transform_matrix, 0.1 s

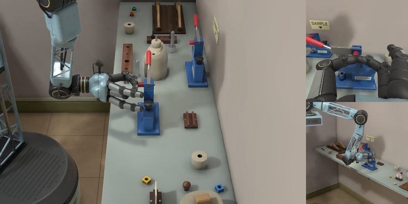R 654 32 162, 92 39 -2, 39 -92 -1, 0, tips 0 -10 155, 30 95 176, 0 6 157, -30 95 176. Base. Camera 1199 -1220 1136, -29 74 -61, 93 37 1
matrix: 0.022 0.394 0.919 0.654 0.003 -0.919 0.394 0.032 1.000 -0.005 -0.021 0.162; gripper: 0.000; thumb: 0.000 -0.010 0.155; index: 0.030 0.095 0.176; middle: 0.000 0.006 0.157; ring: -0.030 0.095 0.176
base: 0.000 0.000 0.000

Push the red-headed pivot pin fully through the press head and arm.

matrix: 0.020 0.392 0.920 0.658 0.002 -0.920 0.392 0.034 1.000 -0.006 -0.020 0.163; thumb: 0.000 0.006 0.146; middle: 0.000 -0.021 0.139
